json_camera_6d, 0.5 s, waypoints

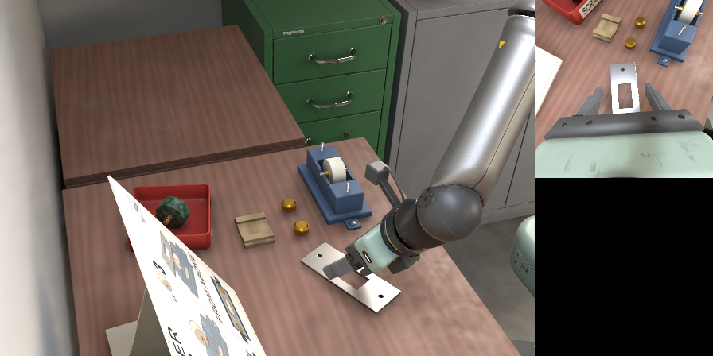R 124 116 1038, -44 35 83, 71 -43 55, 76. Camera 774, 0 -79 -61
{"arm": {"position": [0.124, 0.116, 1.038], "rotation": [-0.549, -0.834, 0.059, 0.713, -0.430, 0.554], "gripper": 0.076}}

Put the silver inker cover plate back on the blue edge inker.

{"arm": {"position": [0.125, 0.140, 1.056], "rotation": [-0.558, -0.828, 0.057, 0.707, -0.438, 0.555], "gripper": 0.076}}
